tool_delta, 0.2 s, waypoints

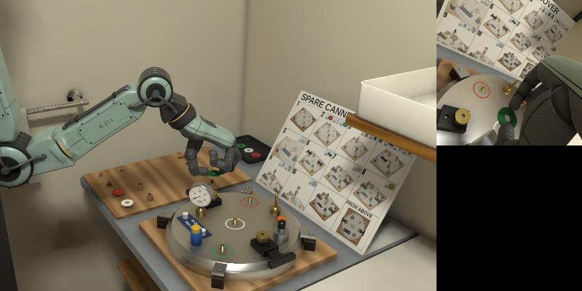R 5 533 1012, 5 100 -3, 98 -4 21, 12, tips 23 34 129, 23 77 131, 8 53 80, -13 50 71. Base. Camera 696, 1 41 91, 100 -3 0

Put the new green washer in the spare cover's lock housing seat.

R415501506502503476488t500502499i501496499m500500500r500500501 B500500500
